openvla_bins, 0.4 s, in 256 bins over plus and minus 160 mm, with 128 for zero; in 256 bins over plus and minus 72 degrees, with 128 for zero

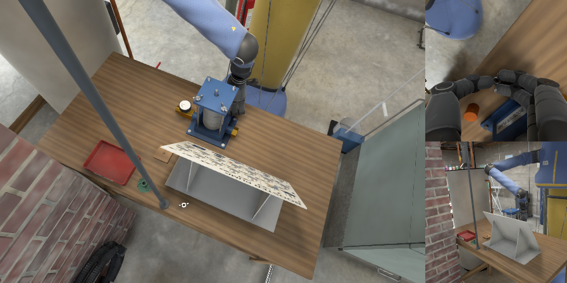R 83 -151 1063, -6 42 90, 24 88 -40, 6, tips 0 -16 158, 15 14 159, -15 10 159. Base. Camera 900, 6 -41 -91

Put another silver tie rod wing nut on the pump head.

129 125 122 128 128 128 0 128 128 128 128 128 128 128 127 128 128 128 128
